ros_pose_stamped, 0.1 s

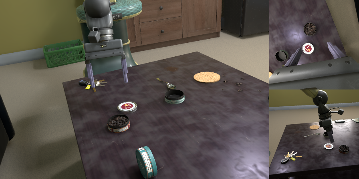R 730 -96 114, 28 -4 -96, -12 -99 0, 90. Camera 1437 -159 419, -88 17 -44, 24 96 -11
pose: {position: {x: 0.7300, y: -0.0960, z: 0.1141}, orientation: {x: 0.988, y: -0.059, z: 0.143, w: 0.011}}
gripper: {position: 0.0900}

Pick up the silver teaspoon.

pose: {position: {x: 0.7689, y: -0.0953, z: 0.0866}, orientation: {x: 0.985, y: -0.066, z: 0.158, w: 0.011}}
